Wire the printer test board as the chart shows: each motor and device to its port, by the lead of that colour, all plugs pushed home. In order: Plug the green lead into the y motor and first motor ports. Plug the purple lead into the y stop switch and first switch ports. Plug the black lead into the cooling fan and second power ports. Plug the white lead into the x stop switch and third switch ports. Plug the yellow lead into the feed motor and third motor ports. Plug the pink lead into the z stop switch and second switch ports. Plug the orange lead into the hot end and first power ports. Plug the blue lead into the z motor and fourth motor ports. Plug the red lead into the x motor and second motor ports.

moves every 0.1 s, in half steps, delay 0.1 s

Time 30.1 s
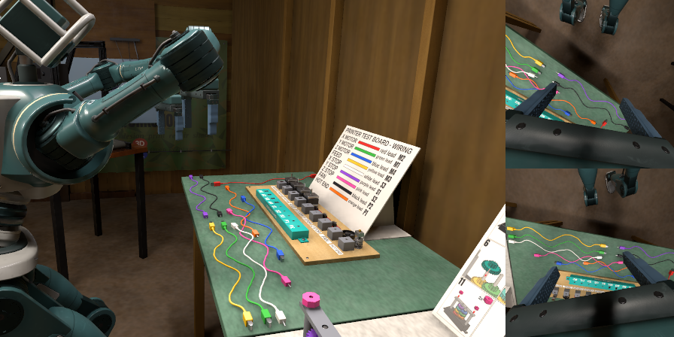C515 R463540495500600501438500579110e470499421 L434555552501600500438500579110e372513594

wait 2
L500500496498500501500
L501502491494502500500
L502504484489504500500e496500501
L503504480485504499500e494496502
L502502471480506499500e494496502
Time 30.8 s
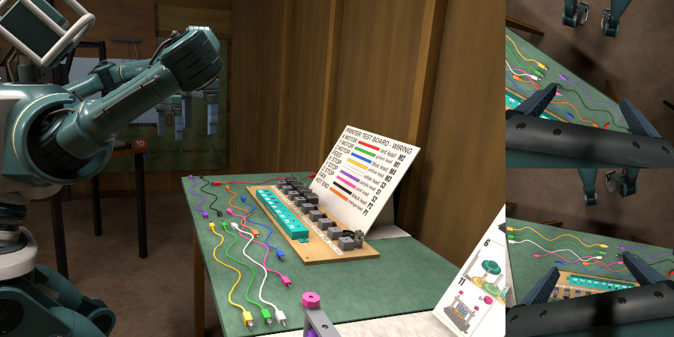C515 R463540495500600501438500579110e470499421 L434556550501600496439504579110e372513594

L502500465476506499500e493502505
L504500460473506497500e494500502
L506496455469506497500e494500502
L508492450464506495500e493502505
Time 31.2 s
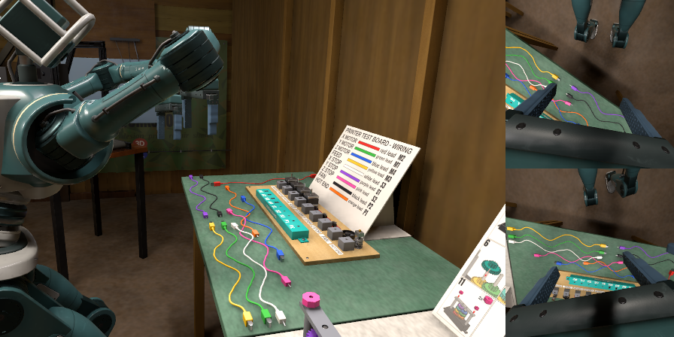C515 R463540495500600500438500579110e470499421 L435556543501598480443517580110e371513594

L511486446459504494500e493500505
L514482443457500493500e493496503
L520474441454496492500e493500503
L524466441451492489500e493504505
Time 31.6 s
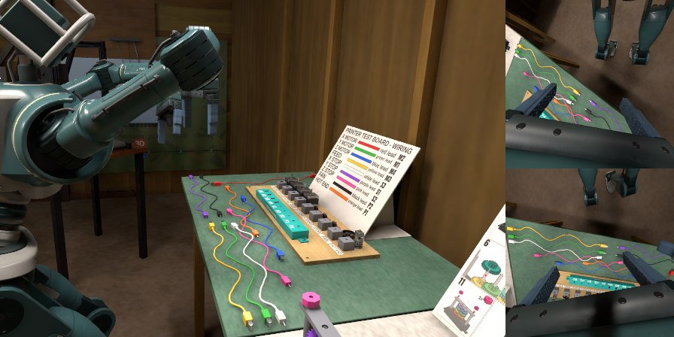C515 R463540495500600501438500579110e470499421 L437553532504588453446541573110e370512595

L532458445449488490500e493502505
L539452451449482490500e493502505
L549448460446476489500e493502505
L558446471446470489500e493504505
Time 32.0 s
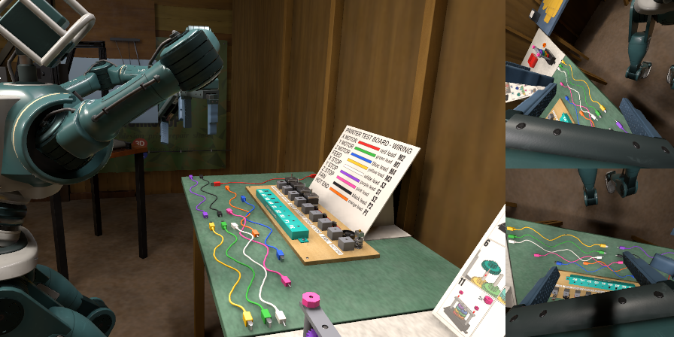C515 R463540495500600501438500579110e470499421 L444545521515566426445568549110e369512595

L567448485451464491500e495504504
L575454499454458492500e497506503
L578464513459452494500e499506503
L578482525466450496500e500512504
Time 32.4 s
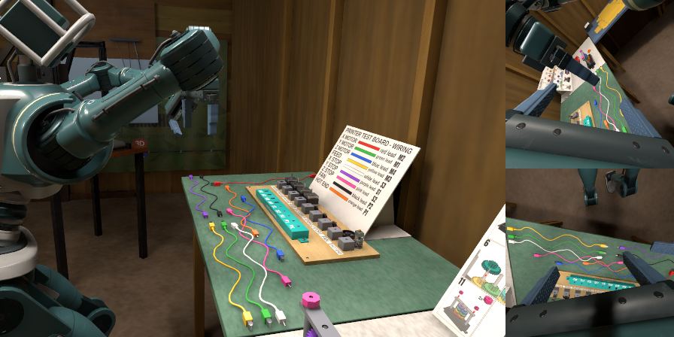C515 R463540495500600501438500579110e470499421 L457534517540535415444583508110e368513596

L575496533473448497500e503512503
L570514537480448499500e507514502
L562526538487448501500
L551538538494448502500
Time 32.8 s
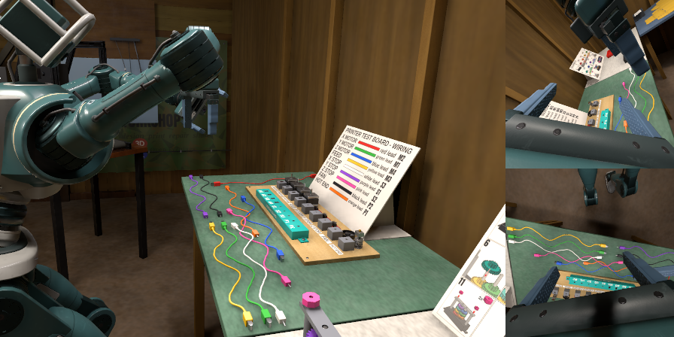C515 R463540495500600501438500579110e470499421 L473532524569517430450582471110e369515596

L540544536499450503500
L530550533501452504500e518524497
L519552533505454502500e517530500
L509554535508454503500e518528497
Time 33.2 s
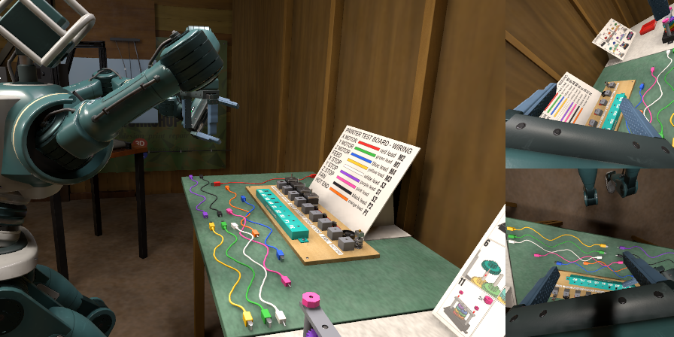C515 R463540495500600501438500579110e470499421 L482541531589517458462580453110e372519596

L501552536508454505500e521526494
L494554539506454510500e522522491
L485558544501452515500e524520489
L476566550493446520500e527518485
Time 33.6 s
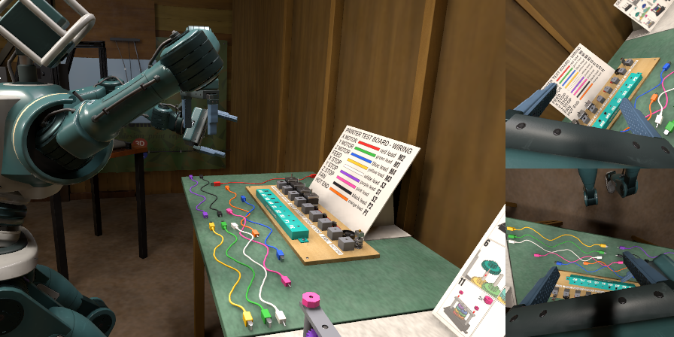C515 R463540495500600501438500579110e470499421 L482553539597523490475581447110e376525595

L467580553480438527500e533510479
L459594561465424531500e539498472
L452600559452416531500e545486461
L451586551450414526500e541474461
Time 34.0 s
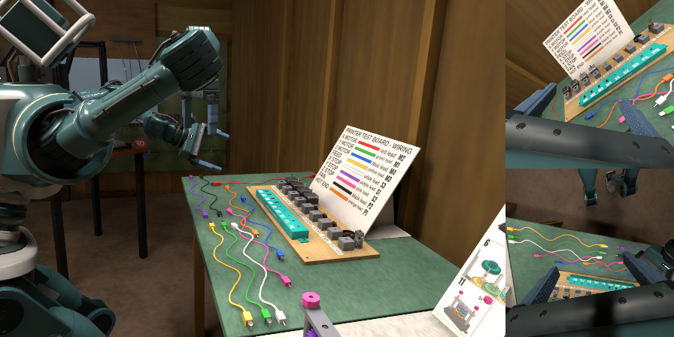C515 R463540495500600500438500579110e470499421 L476569550587541527490569428110e382527591

L453568544453414518500e535470463
L452554536459416510500e532470462
L451540530465418505500e527470464
L450530526472418500500e524470463
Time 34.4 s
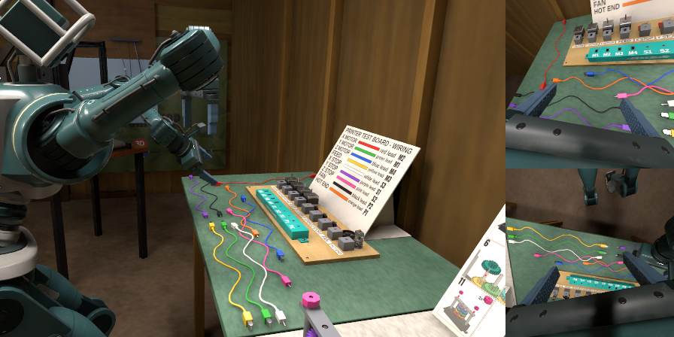C515 R463540495500600501438500579110e470499421 L466584559556565552531542415110e390522584

L450520519477418496500e523472461
L450514515483420494500e522472462
L452506510489424494500e520474462
L455500505495426491500e517478466
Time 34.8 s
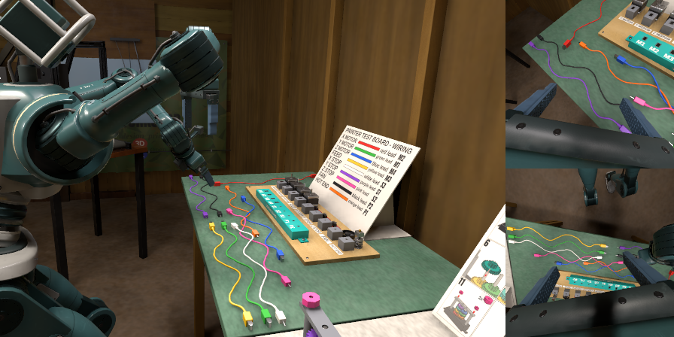C515 R463540495500600501438500579110e470499421 L455589563523574563576527441110e394516576

L454496498496430491500e515480466
L457494495500434489500e513480467
L461490494503436490500e513482467
L466488490505440490500e512484470
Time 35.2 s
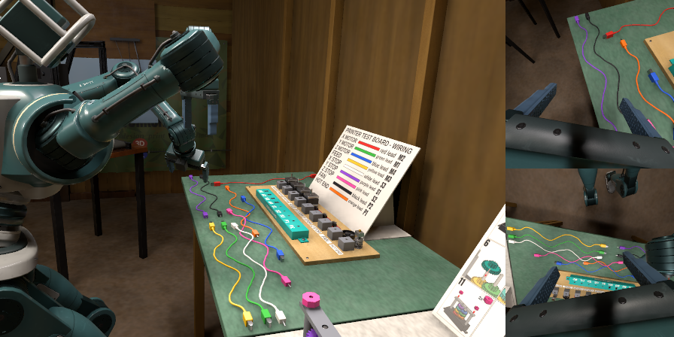C515 R463540495500600500438500579110e470499421 L446589564496575566597519485110e397512569

L470486488507446491500e509486473
L472486487507452491500e508488476
L475486486508456493500e506488476
L480486486508460493500e507490478
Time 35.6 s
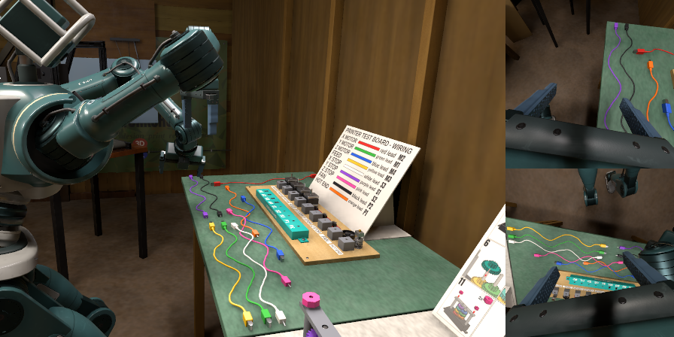C515 R463540495500600500438500579110e470499421 L439586561475574563596511525110e399509563

L482488486508464493500e505492481
L484490487508468493500e504492483
L487490488507474495500e505494485
L492492490506480498500e504496488
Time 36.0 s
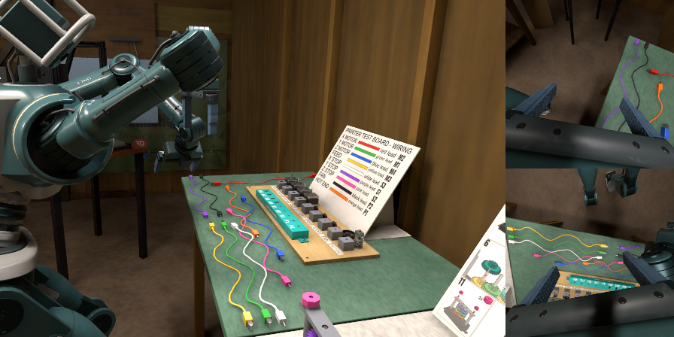C515 R463540495500600501438500579110e470499421 L435583558463572559586504551110e400507559

L493494492504484499500e503498490
L496496495504490499500
L497498497502494499500
hold
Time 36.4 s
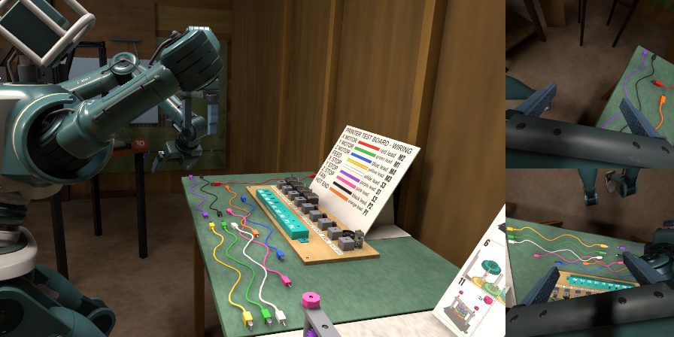C515 R463540495500600500438500579110e470499421 L433582556457571556580500561110e401506557

L500500500
hold
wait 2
R498500501501500502500
R493500505503502503500
